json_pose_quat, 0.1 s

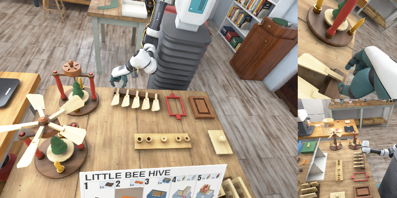R 394 -380 67, 0 0 -100, -3 -100 0, 21, tips 15 22 124, 15 72 126, 6 43 74, -10 40 66, -21 39 59. Base. Camera 1049 -298 714, -67 11 -74, -2 99 17
{"arm": {"position": [0.394, -0.380, 0.067], "rotation": [0.000, -1.000, 0.015, 0.000], "gripper": 0.021, "thumb": [0.015, 0.022, 0.124], "index": [0.015, 0.072, 0.126], "middle": [0.006, 0.043, 0.074], "ring": [-0.010, 0.040, 0.066], "little": [-0.021, 0.039, 0.059]}, "base": [0.000, 0.000, 0.000]}

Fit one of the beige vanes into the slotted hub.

{"arm": {"position": [0.393, -0.380, 0.052], "rotation": [0.001, -1.000, 0.011, 0.000], "gripper": 0.015, "thumb": [0.015, 0.025, 0.125], "index": [0.015, 0.066, 0.126], "middle": [0.006, 0.044, 0.073], "ring": [-0.010, 0.040, 0.067]}}
